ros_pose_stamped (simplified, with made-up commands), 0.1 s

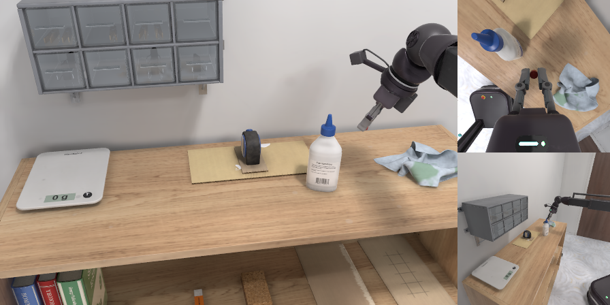R 636 -579 947, 44 0 -90, 1 -100 0, 13. Camera 388 218 1354, 51 -69 -52, -80 -60 -1
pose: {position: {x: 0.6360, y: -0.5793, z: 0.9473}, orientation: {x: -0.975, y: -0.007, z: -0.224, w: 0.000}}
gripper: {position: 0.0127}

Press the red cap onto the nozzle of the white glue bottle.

pose: {position: {x: 0.6358, y: -0.5795, z: 0.9747}, orientation: {x: -0.976, y: -0.007, z: -0.216, w: 0.000}}
gripper: {position: 0.0000}
